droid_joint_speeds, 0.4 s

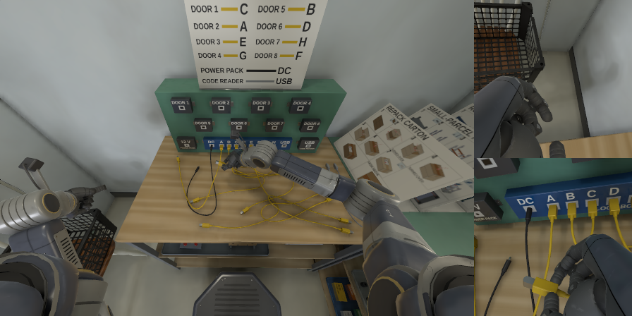R joints 27 62 -85 88 49 -52 95, 536 63 127, -10 73 -68, 94 -16 -31, 2, tips 17 35 107, 18 58 109, 7 45 63, -10 42 56, -22 41 51. L joints 97 25 -54 121 22 -94 90, 388 471 174, 72 -22 -66, 9 -91 41, 14, tips 17 -26 107, 17 -67 108, 6 -44 74, -10 -40 66, -21 -39 60. Torso joints 606. Base. Head 0 48. Camera 112 1 646, 67 0 -74, 1 -100 0

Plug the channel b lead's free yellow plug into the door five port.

[-0.28, -0.04, 0.50, -0.24, 0.37, -0.24, 0.93, 1.00, 0.000, 0.000, 0.000, 0.000, 0.000, 0.000, 0.000, 0.000, 0.000, 0.000, 0.000, 0.000, 0.000, 0.000, 0.000, 0.00, 0.01, 0.00, 0.00, 0.00, -0.01, 0.01, 0.85, 0.000, 0.000, 0.000, 0.000, 0.000, 0.000, 0.000, 0.000, 0.000, 0.000, 0.000, 0.000, 0.000, 0.000, 0.000, -0.002, 0.000, 0.000, 0.000, 0.00, 0.00]
